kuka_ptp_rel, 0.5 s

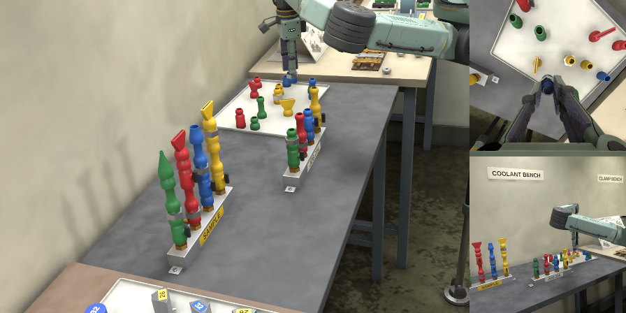R joints -42 108 79 110 69 93 -85, 657 -123 125, 0 -1 -100, 27 -96 1, 20. Torso joints 618. Base. Camera 540 1376 717, 18 -84 -50, -98 -14 -12

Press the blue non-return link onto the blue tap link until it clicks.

PTP_REL {A1 -16.42, A2 -0.65, A3 -6.12, A4 2.07, A5 -2.05, A6 4.68, A7 11.51}
GRIP(0.2)
